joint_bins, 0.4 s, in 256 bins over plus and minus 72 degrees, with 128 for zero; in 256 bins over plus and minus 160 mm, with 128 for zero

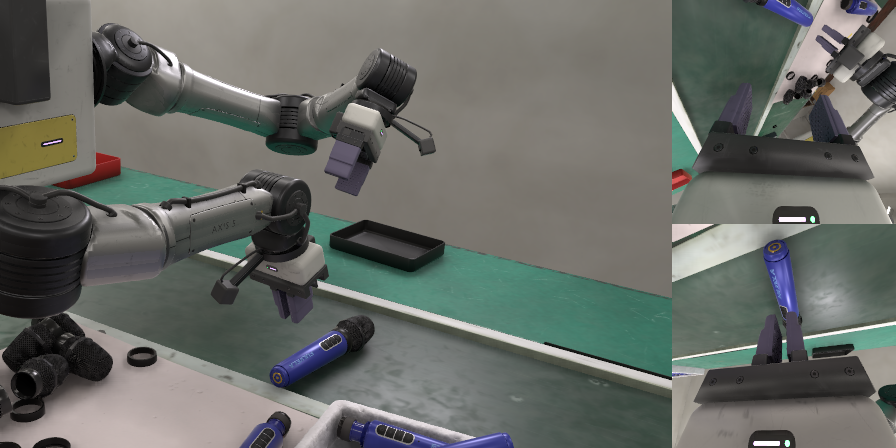R joints 77 8 -90 93 77 -68 1, 474 121 113, 4 34 -94, -99 11 0, 10. L joints 42 61 -25 112 106 -97 -125, 436 310 249, -7 -56 -83, 20 -82 54, 72. Torso joints 279. Camera 985 -750 581, -44 84 -32, 87 48 7

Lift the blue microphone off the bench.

131 109 120 105 133 110 124 179 128 128 128 128 128 128 128 195 128
